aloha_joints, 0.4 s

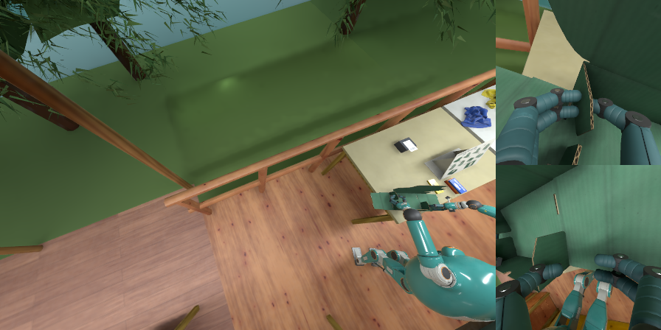R joints 95 71 -98 97 -56 42 -59, 498 -179 38, 3 51 -86, -8 -86 -51, 40, tips 0 -29 129, 12 29 130, -12 29 130. L joints 109 34 -123 105 -160 75 62, 592 99 37, 87 9 -49, 22 -95 22, 0, tips 0 12 129, 12 -4 130, -12 -6 129. Torso joints 449. Base. Camera 213 1305 1616, 38 8 -92, 5 -100 -7
[1.897, 0.592, -2.147, 1.835, -2.794, 1.312, 1.081, 0.00, 0.000, 0.012, 0.129, 0.012, -0.004, 0.130, -0.012, -0.006, 0.129, 1.656, 1.231, -1.716, 1.687, -0.983, 0.737, -1.027, 0.32, 0.000, -0.029, 0.129, 0.012, 0.029, 0.130, -0.012, 0.029, 0.130, 0.449, 0.000, 0.000, 0.000]

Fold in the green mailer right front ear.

[1.867, 0.564, -2.164, 1.816, -2.861, 1.380, 1.127, 0.00, 0.000, 0.000, 0.122, 0.012, 0.004, 0.125, -0.012, 0.005, 0.124, 1.717, 1.030, -1.696, 1.605, -0.962, 0.840, -1.144, 0.33, 0.000, -0.030, 0.130, 0.012, 0.029, 0.130, -0.012, 0.029, 0.130, 0.446, 0.000, 0.000, 0.000]
